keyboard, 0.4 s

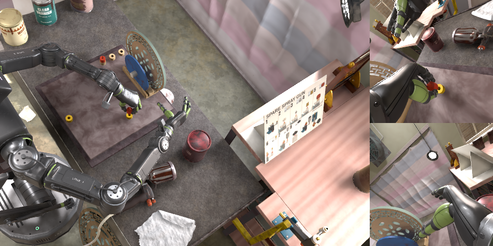R 181 1378 799, -22 24 95, 97 -9 24, 96, tips 15 -12 123, 21 106 124, 4 106 125, -13 107 122, -28 104 102. L -1 1513 815, 0 100 1, -99 -1 12, 19, tips 15 -30 124, 21 -64 125, 4 -65 125, -12 -60 122, -28 -61 110. Base. Camera 2452, 15 88 45, 99 -17 0

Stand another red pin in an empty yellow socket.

L> f4 x15 thumb 1 2 1 index 1 -1 1
